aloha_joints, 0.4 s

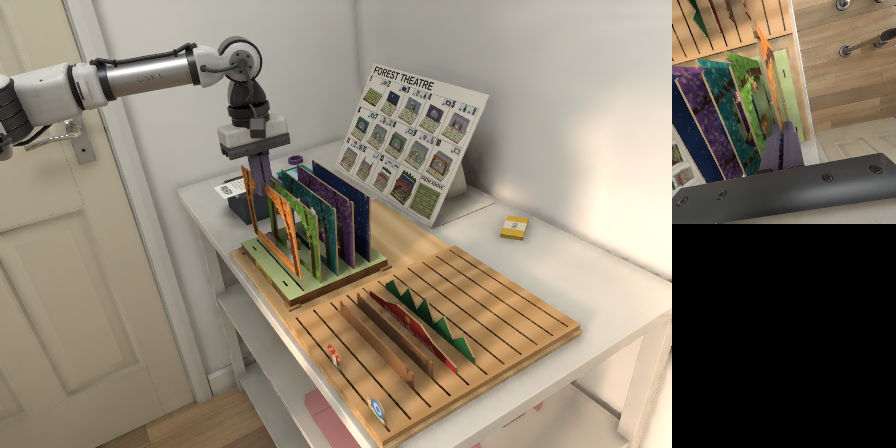R joints -83 97 88 96 -100 -91 76, 675 291 198, 0 -5 -100, -100 -1 0, 2. Torso joints 682. Base. Camera 408 -507 591, 39 77 -50, 86 -50 -9
[-1.453, 1.698, 1.535, 1.681, -1.749, -1.584, 1.330, 0.02, 0.682, 0.000, 0.000, 0.000]

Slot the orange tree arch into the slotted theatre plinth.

[-1.447, 1.668, 1.560, 1.666, -1.712, -1.565, 1.342, 0.00, 0.682, 0.000, 0.000, 0.000]
